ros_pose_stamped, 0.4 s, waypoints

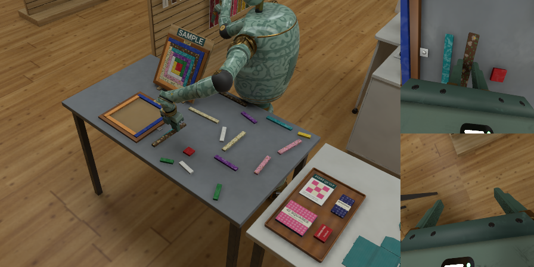R 492 -516 154, 33 -19 -93, -43 -90 3, 110. L 263 549 77, -7 -23 -97, -96 28 0, 20. Base. Camera -450 1771 1313, 32 -67 -67, -90 -43 0
right_pose: {position: {x: 0.4919, y: -0.5159, z: 0.1545}, orientation: {x: 0.958, y: -0.211, z: 0.184, w: 0.058}}
right_gripper: {position: 0.1100}
left_pose: {position: {x: 0.2631, y: 0.5488, z: 0.0774}, orientation: {x: 0.597, y: -0.794, z: 0.070, w: 0.097}}
left_gripper: {position: 0.0203}
base: {forward: 0.0000, left: 0.0000, turn_left: 0.000}

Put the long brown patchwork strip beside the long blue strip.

right_pose: {position: {x: 0.4917, y: -0.5159, z: 0.1545}, orientation: {x: 0.958, y: -0.211, z: 0.184, w: 0.057}}
left_pose: {position: {x: 0.3908, y: 0.4847, z: 0.0720}, orientation: {x: 0.603, y: -0.789, z: 0.067, w: 0.091}}
left_gripper: {position: 0.0114}
base: {forward: 0.0000, left: 0.0002, turn_left: 0.000}
